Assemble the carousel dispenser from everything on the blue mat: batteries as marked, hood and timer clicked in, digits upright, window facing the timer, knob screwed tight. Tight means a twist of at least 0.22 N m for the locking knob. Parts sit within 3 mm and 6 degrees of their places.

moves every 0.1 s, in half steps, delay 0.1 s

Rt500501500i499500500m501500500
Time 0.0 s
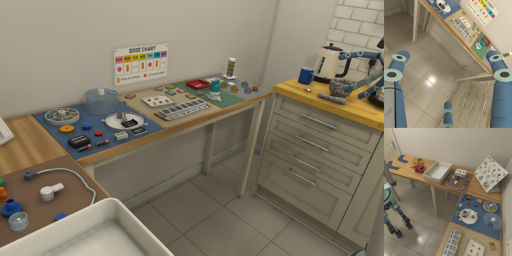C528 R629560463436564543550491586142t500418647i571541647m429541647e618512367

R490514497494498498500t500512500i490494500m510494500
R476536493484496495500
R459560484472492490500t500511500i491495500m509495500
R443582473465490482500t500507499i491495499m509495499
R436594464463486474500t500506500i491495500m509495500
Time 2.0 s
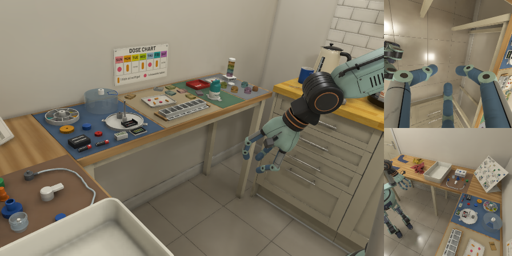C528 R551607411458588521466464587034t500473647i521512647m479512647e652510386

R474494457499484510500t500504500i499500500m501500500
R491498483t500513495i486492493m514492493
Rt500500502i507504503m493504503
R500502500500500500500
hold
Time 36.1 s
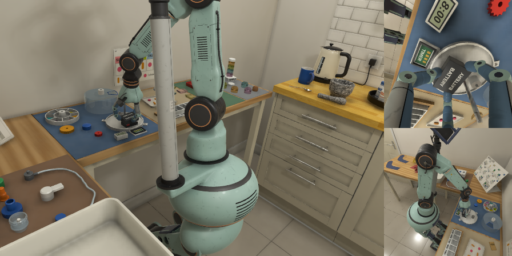C528 R448635517495599514429486569054t500479645i538521646m464520646e509510490

R500504500
R500508500
R500508500t500524487i458481480
R502508500
R504506502
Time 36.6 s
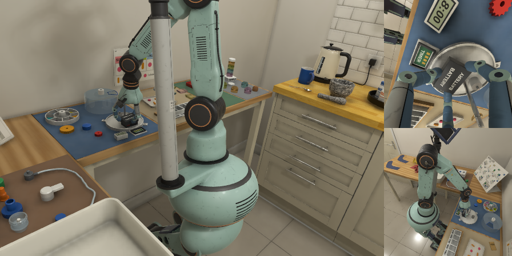C528 R448636517495599514429486569054t500480645i537521646m464521646e508511490

R504502504500500502500
R504500504496500504500
R502502502494500506500
R500502502494500506500
R498502504496500506500t500523488i457481479m542481479
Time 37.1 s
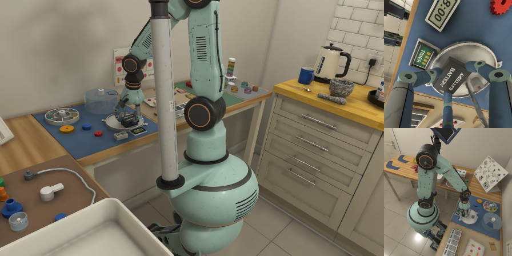C528 R449637518492599511430486570054t500480645i537521646m464521646e508511490

hold
R496500502498500500500
R496502504494500494500
R496504506490500491500
R496506504490500491500
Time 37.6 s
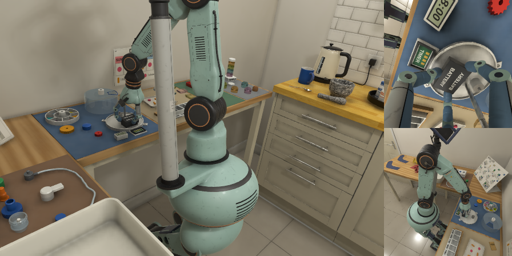C528 R448637518493600507429490570054t500479645i537521646m464520646e507511491

R496506502492500494500
R498508502496500496500
R500510500
R500512500t500522489m543482479
R500512500
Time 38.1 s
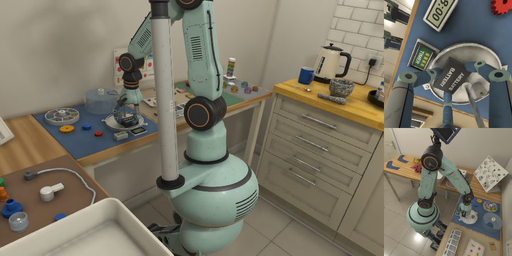C528 R448640518497600502429496570054t500480645i537522646m464520646e503512493

R500512500
R500516502
R500520502t500525485i461477482m539478481
R500524500
R500528500
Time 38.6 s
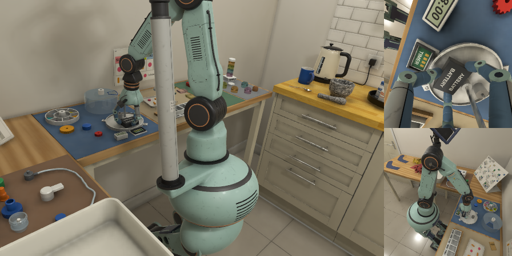C528 R448640518496600503429495570054t500480644i537521646m464520645e502512494

R500532500
R498500502500500500500
hold
R498504502498500498500
hold
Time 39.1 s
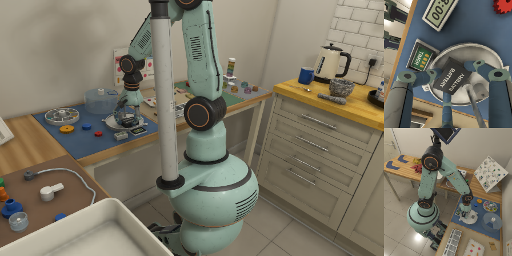C528 R448640518496600503429495570053t500480644i538519646m464519645e502512493

R498502502
hold
Rt500524487i462481483m537481483
Rt500512495i481490495m519490495
R498500502t500499500i500500501m500500501
Rt500498500i502501500m498501500
R498498500t500496500i503502500m497502500
R500490500t500480501i509506500m491507500
R500478500t500470501i512509500m487510500
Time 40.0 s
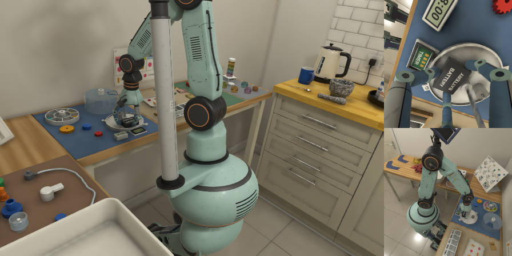C528 R448640518497600502429496571060t500475644i541521646m460520646e502512494

R500472500t500476501i507506500m490508500
R500474500t500489501i500502500m498502500
R500482500i494498500m505498500
Rm506497500
hold
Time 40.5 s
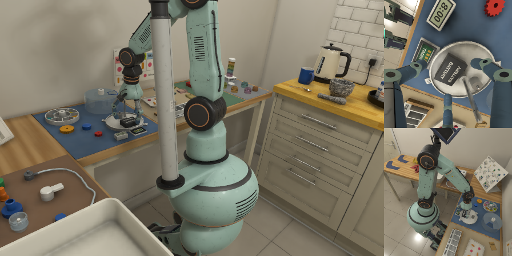C528 R448634518497600502429496570087t500450646i545526647m454526646e507511491

R500500500
Rt500501500i499499500
R500488498500496500500t500512500i490494500m511494500
R500470496500492502500
R503466482506476506500t500512500i490494500m511494500
R506474464511454513500t500510500i490494500m510494500
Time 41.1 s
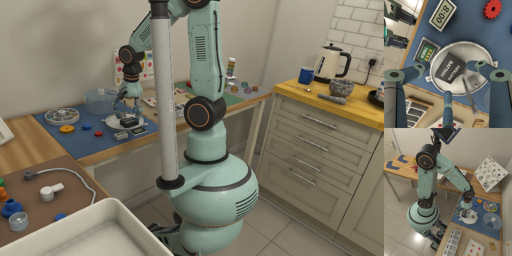C528 R448631518496600502427496568070t500458646i537522647m462522646e509510490

R507486452515436517500t500505499i494496499m506496499
R507496448515426513500t500516495i480489493m519489493
R507504448516422505500t500503499i495497499m504498499
R505508450514422497500t500514496i483490493m516491494
R503510450509420488500t500494503i507504504m494504504
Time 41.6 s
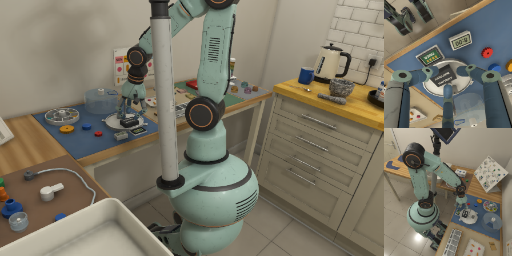C528 R449627506482598509403481514033t500474644i520512643m479512643e524509485

R499514450503420480500i507504503
R490518459497428476500
R479524473493438476500
R477528487493454480500m498501500
R480528497497474490500
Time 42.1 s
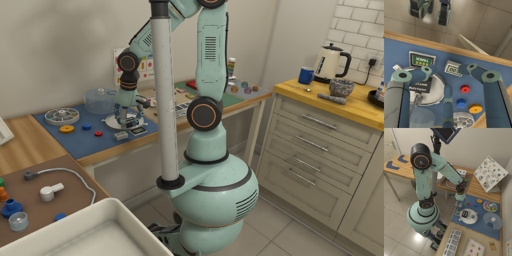C528 R448632494495600502415497448046t500469646i527515646m474515647e514510489

R488522501498488496500
hold
hold
R500502500t500501500i499500500m500499500
R500512498t500505500i496498500m504498500
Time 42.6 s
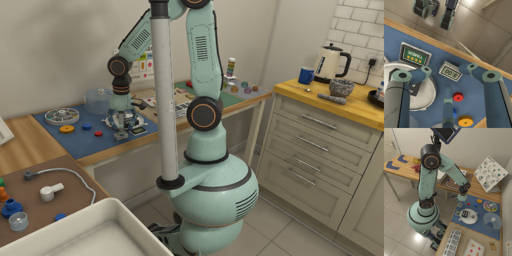C528 R445636494501600500422501437047t500468647i527515646m473516646e505511490

R500522498500500502500
R500522500t500505500i496498500m504498500
R500516500t500505500i496497500m504498500
Rt500505500i496498500m504497500
R500502500t500505500i496497500
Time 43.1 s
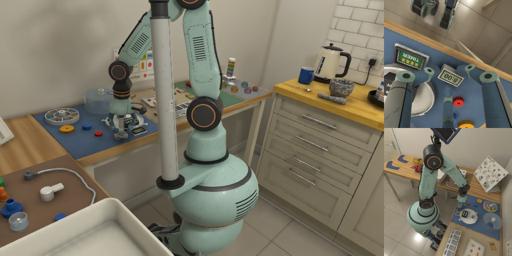C528 R445641494500600500422500437035t500475647i522513647m478513646e501512491

Rt500505500i496498500m504497500
Rt500505500i496498500m504498500
Rt500504498i494497498m505497498
Rt500514493i482490490m517490490
Rt500523487i472483480m528484481
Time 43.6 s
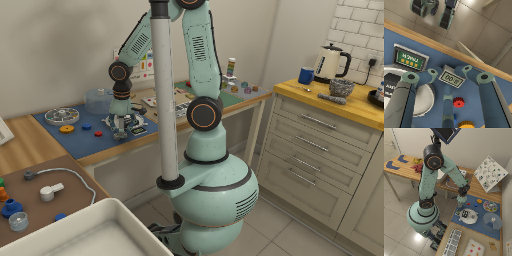C528 R445641494500600500422500437027t500480647i519511647m481511647e501512491

Rt500525486i469482477m531482478
Ri470483478m530483479
Rt500523487i470483479
R502498500m530484480
R508486508
R517474519500498500500
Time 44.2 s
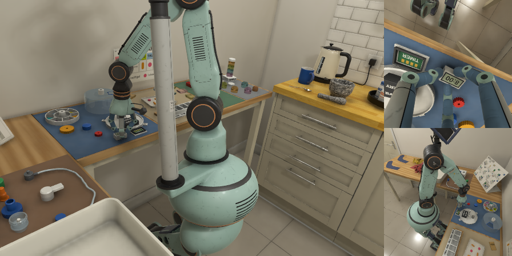C528 R445640494500600500422500437023t500482645i518510645m482510645e501512491

R540468542500492500500
R557468561502488498500
R557478561502488498500
R547494551502490498500
R528512532502494500500
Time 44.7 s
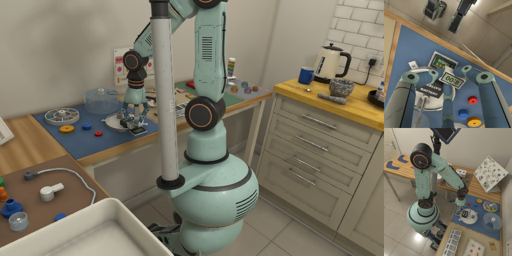C528 R457633507500600500428500431023t500482645i518510645m482510645e515510488

R511524513
R504518502500498498500
hold
hold
R500500500502500500500
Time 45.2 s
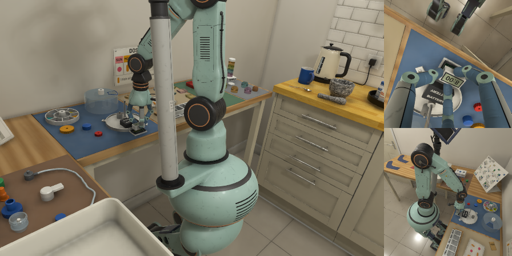C528 R460637510500600501429501429023t500482645i518510645m482510645e513510488

R500504500
R500508500500500502500
R498508500
R500508500
R500510500
